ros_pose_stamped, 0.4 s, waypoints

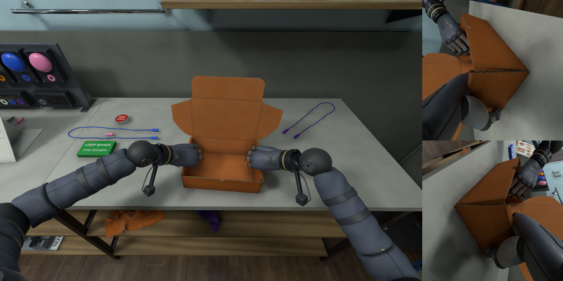R 566 -75 34, 64 8 -76, -10 99 1, 4, tips 13 39 122, 21 59 123, 3 59 125, -12 59 121, -27 59 109. L 541 168 24, 63 8 -77, -13 99 0, 13, tips 15 -34 122, 20 -60 124, 4 -63 125, -13 -64 121, -28 -64 109. Base. Head 10 45. Camera 127 15 564, 70 12 -71, 18 -98 0
right_pose: {position: {x: 0.5660, y: -0.0755, z: 0.0337}, orientation: {x: -0.046, y: 0.938, z: 0.023, w: 0.343}}
right_gripper: {position: 0.0043}
right_thumb: {thumb_x: 0.0131, thumb_y: 0.0393, thumb_z: 0.1221}
right_index: {index_x: 0.0209, index_y: 0.0586, index_z: 0.1234}
right_middle: {middle_x: 0.0035, middle_y: 0.0586, middle_z: 0.1253}
right_ring: {ring_x: -0.0125, ring_y: 0.0591, ring_z: 0.1212}
right_little: {little_x: -0.0274, little_y: 0.0594, little_z: 0.1092}
left_pose: {position: {x: 0.5408, y: 0.1676, z: 0.0239}, orientation: {x: -0.061, y: 0.940, z: 0.022, w: 0.335}}
left_gripper: {position: 0.0128}
left_thumb: {thumb_x: 0.0150, thumb_y: -0.0340, thumb_z: 0.1223}
left_index: {index_x: 0.0204, index_y: -0.0604, index_z: 0.1240}
left_middle: {middle_x: 0.0041, middle_y: -0.0632, middle_z: 0.1255}
left_ring: {ring_x: -0.0127, ring_y: -0.0639, ring_z: 0.1210}
left_little: {little_x: -0.0284, little_y: -0.0637, little_z: 0.1095}
base: {forward: 0.0000, left: 0.0000, turn_left: 0.000}
head: {pan: 0.178, tilt: 0.789}

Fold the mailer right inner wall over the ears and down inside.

right_pose: {position: {x: 0.5657, y: -0.0758, z: 0.0117}, orientation: {x: -0.043, y: 0.939, z: 0.015, w: 0.341}}
right_gripper: {position: 0.0000}
right_thumb: {thumb_x: 0.0136, thumb_y: 0.0400, thumb_z: 0.1220}
right_index: {index_x: 0.0208, index_y: 0.0583, index_z: 0.1234}
right_middle: {middle_x: 0.0033, middle_y: 0.0581, middle_z: 0.1251}
right_ring: {ring_x: -0.0125, ring_y: 0.0597, ring_z: 0.1214}
right_little: {little_x: -0.0277, little_y: 0.0597, little_z: 0.1092}
left_pose: {position: {x: 0.5413, y: 0.1664, z: 0.0187}, orientation: {x: -0.058, y: 0.939, z: 0.020, w: 0.339}}
left_gripper: {position: 0.0000}
left_thumb: {thumb_x: 0.0168, thumb_y: -0.0419, thumb_z: 0.1202}
left_index: {index_x: 0.0204, index_y: -0.0603, index_z: 0.1240}
left_middle: {middle_x: 0.0040, middle_y: -0.0633, middle_z: 0.1254}
left_ring: {ring_x: -0.0127, ring_y: -0.0640, ring_z: 0.1209}
left_little: {little_x: -0.0283, little_y: -0.0638, little_z: 0.1095}
base: {forward: 0.0000, left: 0.0000, turn_left: 0.001}
